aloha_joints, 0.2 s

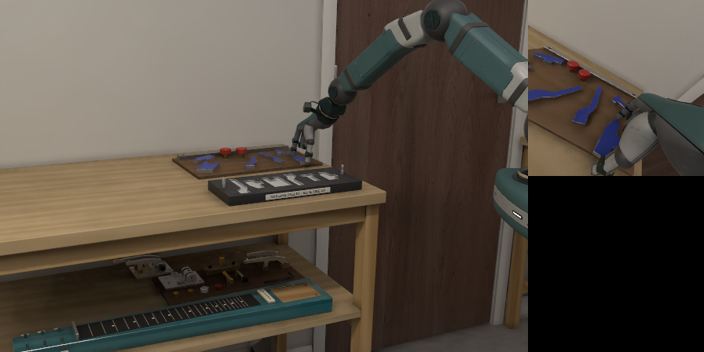R joints 50 48 80 12 23, 538 -524 25, 23 9 -97, 37 -93 0, 56, tips 15 -2 125, 15 95 126, 6 44 74. Torso joints 581. Base. Camera 608 1278 454, 2 -97 -26, -100 -2 1
[0.870, 0.839, 1.400, 0.214, 0.407, 0.59, 0.015, -0.002, 0.125, 0.015, 0.095, 0.126, 0.006, 0.044, 0.074, 0.581, 0.000, 0.000, 0.000]

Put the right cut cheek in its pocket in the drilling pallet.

[0.870, 0.840, 1.399, 0.214, 0.407, 0.46, 0.015, 0.009, 0.125, 0.015, 0.084, 0.126, 0.006, 0.044, 0.074, 0.581, 0.000, 0.000, 0.000]
